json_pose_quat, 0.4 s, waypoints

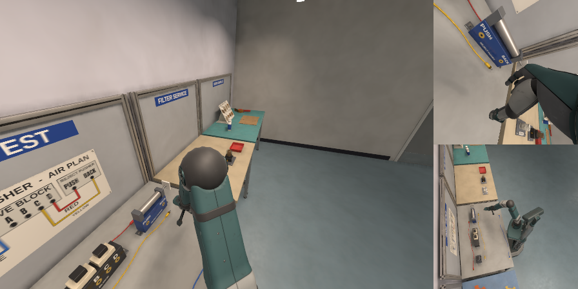R 533 -160 994, 7 -40 -92, 98 18 0, 48, tips 15 3 124, 16 90 125, 6 44 75. Base. Head -44 28. Camera 6 110 1678, 64 -61 -47, -69 -72 0
{"arm": {"position": [0.533, -0.160, 0.994], "rotation": [0.156, 0.627, 0.752, -0.133], "gripper": 0.048, "thumb": [0.015, 0.003, 0.124], "index": [0.016, 0.090, 0.125], "middle": [0.006, 0.044, 0.075]}, "base": [0.000, 0.000, 0.000], "head": [-0.760, 0.486]}

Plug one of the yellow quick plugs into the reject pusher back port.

{"arm": {"position": [0.533, -0.160, 0.995], "middle": [0.006, 0.043, 0.075]}, "base": [0.019, 0.001, 0.121]}
